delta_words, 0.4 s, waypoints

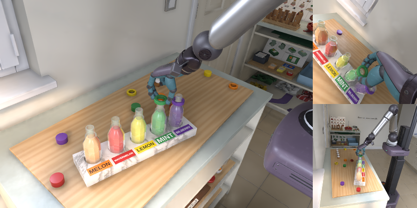R 47 462 648, 0 100 0, -81 0 58, 36, tips 15 20 124, 24 71 125, 5 71 125, -10 43 56, -22 41 51. Base. Camera 1491, 4 60 80, 100 -7 0

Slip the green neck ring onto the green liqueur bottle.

R down 11 tipaway 0 close 14t502518496i499491498m500492498r500499500l500500500 B500500500
